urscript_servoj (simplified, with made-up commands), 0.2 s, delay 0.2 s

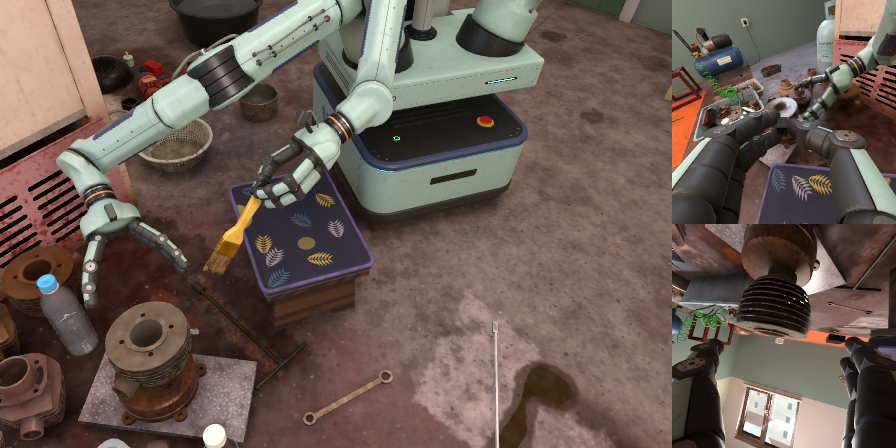R joints 58 78 -62 54 78 124 85, 432 -815 251, 89 22 -41, -29 95 -12, 152, tips 0 -92 177, 15 90 178, -15 90 178. L joints -83 85 -34 86 144 48 -71, 417 -546 404, 28 -88 -39, -96 -23 -17, 5, tips 0 14 176, 15 -14 178, -15 -14 178. Torso joints 7. Camera 1142 -688 1090, -64 26 -73, 33 94 4
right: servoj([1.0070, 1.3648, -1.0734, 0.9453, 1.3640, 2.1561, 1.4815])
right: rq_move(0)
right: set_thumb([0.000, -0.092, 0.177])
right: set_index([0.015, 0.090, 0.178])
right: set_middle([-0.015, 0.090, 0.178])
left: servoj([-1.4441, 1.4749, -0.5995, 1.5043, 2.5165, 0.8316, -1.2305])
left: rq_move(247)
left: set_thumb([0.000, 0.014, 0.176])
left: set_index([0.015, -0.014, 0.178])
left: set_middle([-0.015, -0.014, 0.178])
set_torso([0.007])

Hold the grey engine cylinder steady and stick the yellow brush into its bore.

right: servoj([1.0296, 1.4190, -1.0629, 0.8561, 1.5072, 2.0242, 1.7286])
right: set_thumb([0.000, -0.092, 0.176])
right: set_index([0.015, 0.090, 0.179])
left: servoj([-1.4485, 1.4850, -0.6109, 1.4973, 2.5130, 0.8423, -1.2508])
left: rq_move(255)
left: set_thumb([0.000, -0.004, 0.168])
left: set_index([0.015, 0.001, 0.172])
left: set_middle([-0.015, 0.001, 0.172])
